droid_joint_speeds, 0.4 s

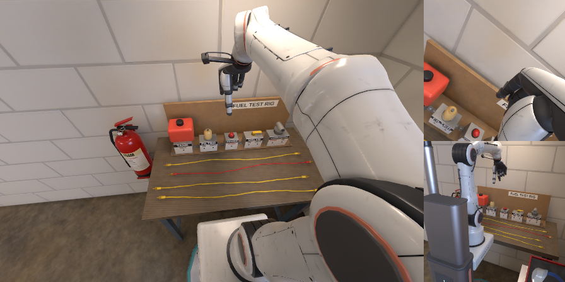R joints 1 -14 102 -17 64 -18, 558 17 1270, 0 0 -100, 100 0 0, 97, tips 21 -16 175, 22 143 178, 9 62 106, -14 57 94, -30 55 85. Torso joints 541. Base. Camera 19 146 1607, 67 -9 -73, -13 -99 0

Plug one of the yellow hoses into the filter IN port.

[0.00, 0.00, -0.03, -0.01, 0.03, -0.01, 0.29, 0.000, 0.000, 0.000, 0.000, 0.000, 0.000, 0.000, 0.000, 0.000, 0.000, 0.000, 0.000, 0.000, 0.000, 0.000, -0.038, 0.000, 0.000, 0.000]
